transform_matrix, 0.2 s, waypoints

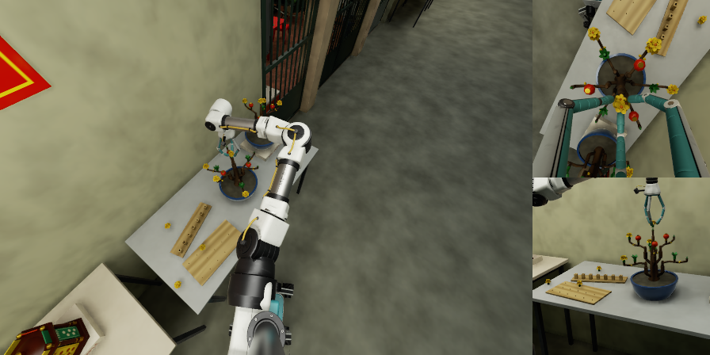R 252 -740 412, 0 0 -100, 89 -45 1, 30, tips 0 -22 199, 19 10 199, -18 9 199. Base. Head -83 58. Camera -21 -83 1256, 6 -52 -85, -99 -12 0
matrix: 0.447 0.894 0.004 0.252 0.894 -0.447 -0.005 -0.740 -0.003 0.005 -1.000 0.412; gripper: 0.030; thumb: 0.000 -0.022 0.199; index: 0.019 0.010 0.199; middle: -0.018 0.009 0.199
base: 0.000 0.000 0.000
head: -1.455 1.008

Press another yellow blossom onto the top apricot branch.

matrix: 0.447 0.894 0.004 0.251 0.894 -0.447 -0.004 -0.739 -0.002 0.005 -1.000 0.404; gripper: 0.015; thumb: 0.000 -0.010 0.195; index: 0.006 -0.001 0.194; middle: -0.004 0.000 0.194
head: -1.454 1.008
